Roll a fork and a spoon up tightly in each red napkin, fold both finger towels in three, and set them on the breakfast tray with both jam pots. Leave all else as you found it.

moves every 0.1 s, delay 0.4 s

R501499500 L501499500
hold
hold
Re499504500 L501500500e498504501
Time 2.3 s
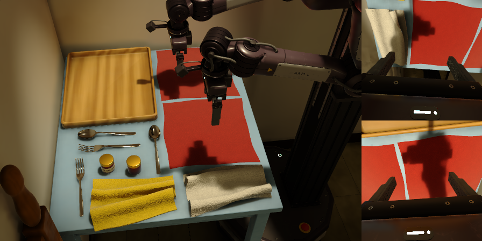C549 R498732518500600500488500599110e586669541 L522707442500600500488500599110e610667433

Le498505501
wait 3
R501500500
hold
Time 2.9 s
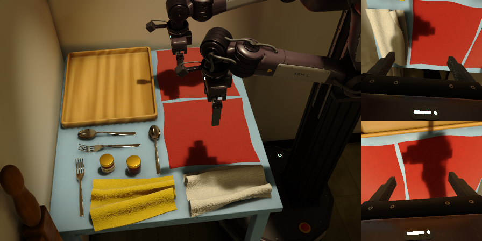C549 R498732518500600500488500599110e586670541 L522707442500600500488500599110e610668433

hold
B501500500
B507500500
B519500500
B531500500
B539500500
B542500500
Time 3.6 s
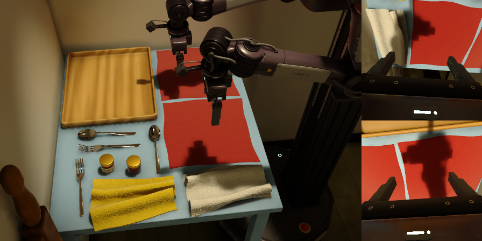C549 R498732518500600500488500599110e585670541 L522707442500600500488500599110e610668433

B538500500
B529500500
B517500500
hold
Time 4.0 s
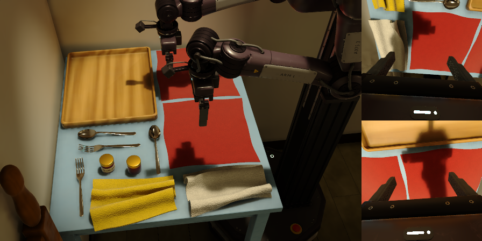C549 R487732517500600500488500599110e573670540 L511707440500600500488500599110e598668432

hold
hold
hold
hold
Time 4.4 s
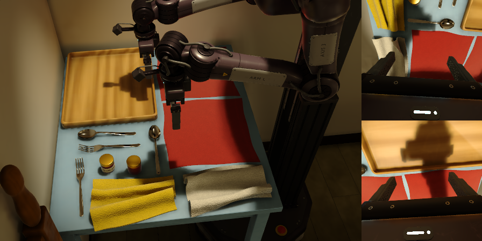C549 R472733515501600500488500599110e561670538 L496708439501600500488500599110e585668430

hold
hold
hold
hold
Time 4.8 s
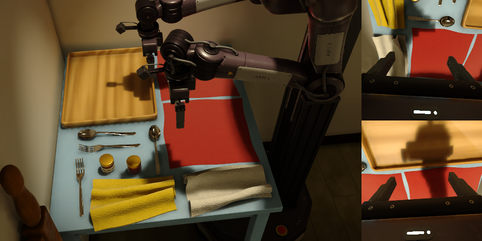C549 R475732515500600500488500599110e561670538 L498707439500600500488500599110e585668430

hold
L497510502500502500492
L492523504500505500478
L489534505500508500500
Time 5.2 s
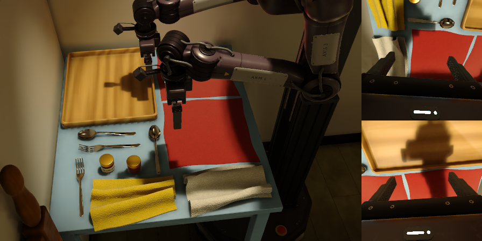C549 R473732515500600500488500599110e561670538 L497707439500600500488500599110e585668430

L489539507500511500472
L490535507500512501500
L491528506500513501493
L492521505500514501500
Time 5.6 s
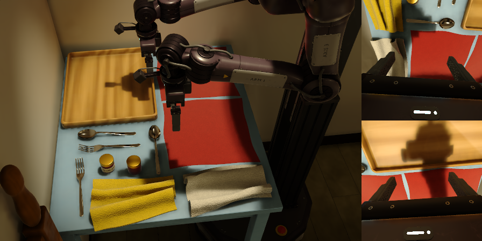C549 R474732515500600500488500599110e561670538 L496710439500600500491500600110e584669429

L493516504501514501493
L494514504501514500500
L494513504500515500493
L494513503500515500500
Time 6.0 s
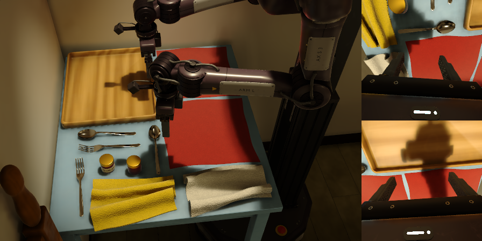C549 R473732515500600500488500599110e561670538 L490728442500600500510500600071e578670425

L495512503500515500494
L495511503500515501500
L496510503500515501494
L496509503500516500500
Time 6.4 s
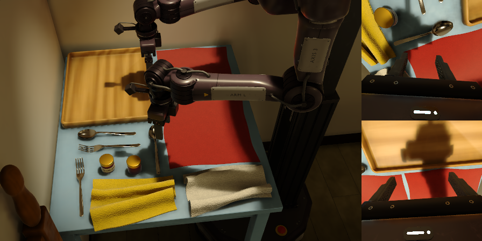C549 R474732515500600500488500599110e561670538 L487734444500600500532500595057e573670423

L496509503500516500495
L496508503500516500500
L496507502500517500496
L497506502500517500500
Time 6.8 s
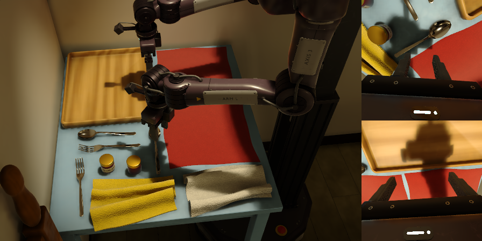C549 R473732515500600500488500599110e561670538 L484740446500600500553500585045e568670420

L497506502500517500497
L498505502500518500500
L498504502500518500500
L499504501501518500500
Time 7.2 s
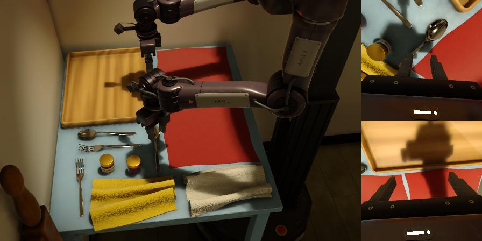C549 R473732515500600500488500599110e561670538 L482743447500600500570500571036e563670418

L499503501501519501497
L499502501500519500500
L499500500500518500500
L500500500500514500500
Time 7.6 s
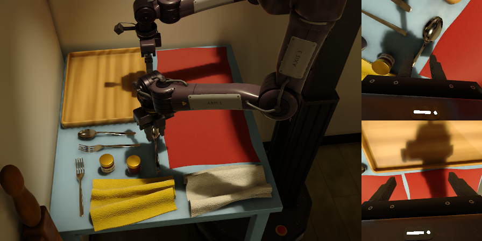C549 R473732515500600500488500599110e561670538 L481746448500600499587500550033e558669416

L501500500500511500500
L501499501500506500500
L501499500
hold
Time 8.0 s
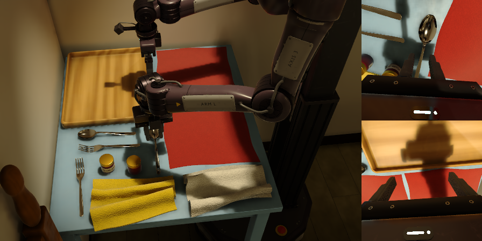C549 R473732515500600500488500599110e561670538 L480748448500600500598500520030e555668413

hold
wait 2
L502499500
hold
hold
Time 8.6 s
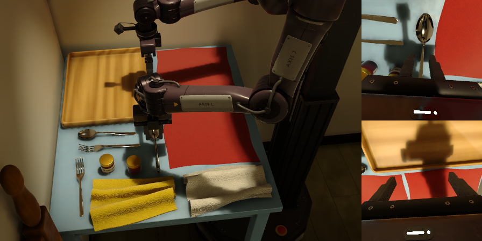C549 R474732515500600500488500599110e561670538 L480748448500600500600500510030e553668412

hold
L501505500
L501512500500500500497
L502519500
L502521501
L502519500500500501497
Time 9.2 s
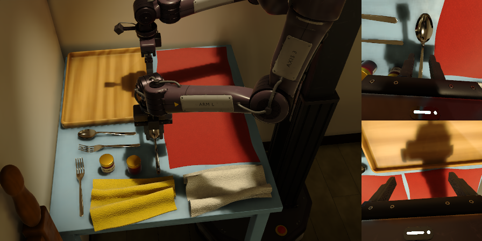C549 R474732515500600500488500599110e561670538 L480748448500600500599500510030e554668412

L501514500
L501508500
hold
hold
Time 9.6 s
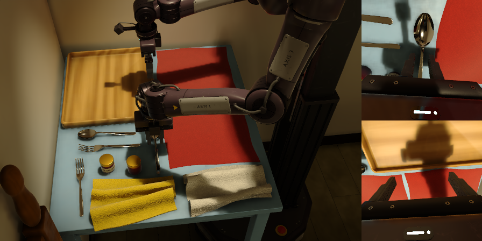C549 R473732515500600500488500599110e561670538 L481754448500600500599500510027e551667411

hold
L501499500500500500497
hold
hold
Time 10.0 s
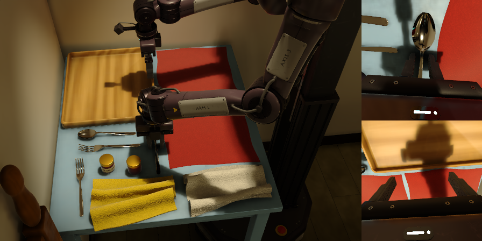C549 R473732515500600500488500599110e561670538 L481759448500600500599500510026e550666411

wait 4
L501499500500500500497
hold
L501499500500500500497
hold
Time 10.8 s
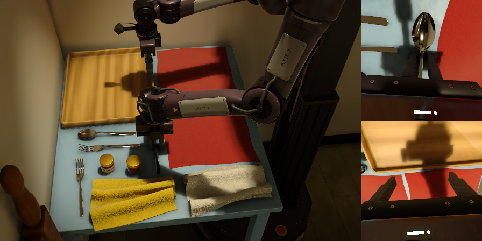C549 R473732515500600500488500599110e561670538 L481759448500600500599500510023e550666411

L501500500500500500497
hold
L501499500500500500497
hold
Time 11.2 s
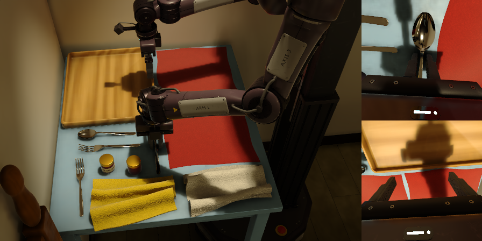C549 R473732515500600500488500599110e561670538 L481759448500600500599500510017e550666411

L501499500500500500497
hold
L501500500500500500497
hold
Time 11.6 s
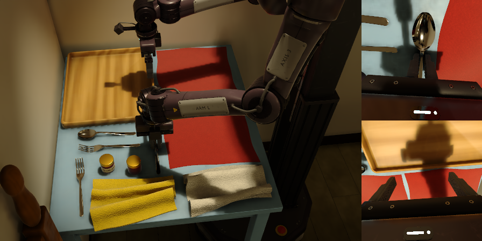C549 R473732515500600500488500599110e561670538 L481759448500600500599500510011e550666411

hold
L501500500500500501507
hold
L501500500500500500500
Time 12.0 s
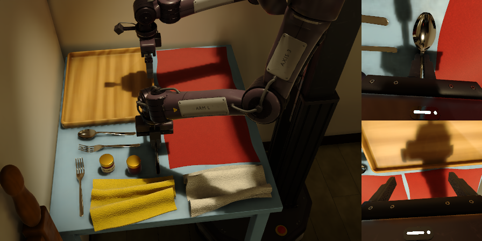C549 R473732515500600500488500599110e561670538 L481759448500600500599500510006e550666411

hold
hold
hold
hold
L502489501
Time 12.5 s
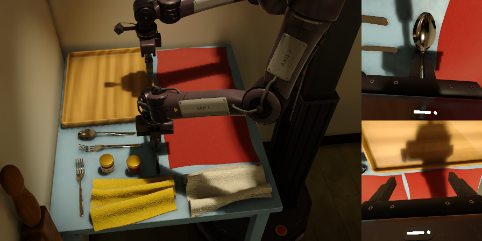C549 R474732515500600500488500599110e561670538 L481759448499600500599501510005e550666410

L505478502
L508474503
L513477505
L520485508
L526494510
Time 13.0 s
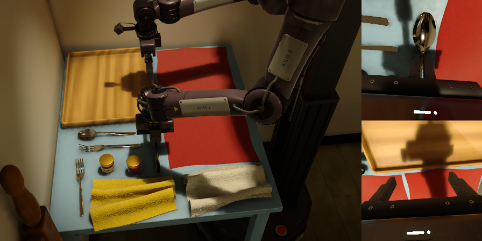C549 R473732515500600500488500599110e561670538 L481756448500600500599500510006e551667410

L533498513
L539498515
L545499517
L547499518500499500500
